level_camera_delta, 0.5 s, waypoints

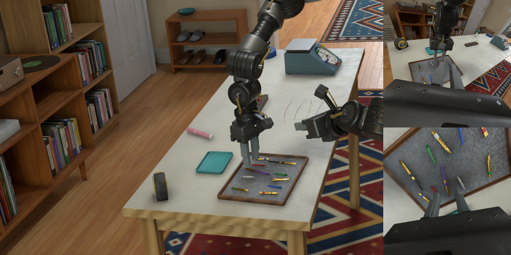R 70 829 1655, 0 100 0, -63 0 -77, 34. L 204 675 1504, -50 34 79, 84 0 54, 14. Camera 878, -5 40 92, 99 12 0

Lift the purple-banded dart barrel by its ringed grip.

R504529495500500500485 L500500500
